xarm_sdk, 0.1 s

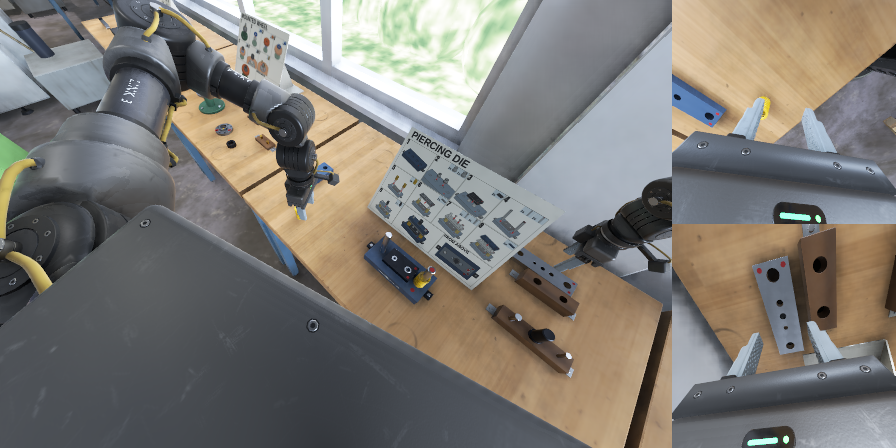R 630 -410 97, -1 0 -100, -95 32 1, 63. L 421 304 119, 0 0 -100, -98 -21 0, 54. Base. Camera 111 35 676, 46 25 -85, 48 -88 0
right.set_servo_cartesian([630.3, -409.6, 97.1, 179.6, 0.0, -108.8])
right.set_gripper_position(487)
left.set_servo_cartesian([420.6, 304.1, 118.7, 179.8, -0.2, -78.0])
left.set_gripper_position(415)
base.move(0.0, 0.0, 0.0)

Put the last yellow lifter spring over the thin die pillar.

right.set_servo_cartesian([634.0, -409.9, 63.9, 180.0, 0.0, -108.8])
left.set_servo_cartesian([441.7, 345.1, 103.5, 180.0, 0.0, -78.0])
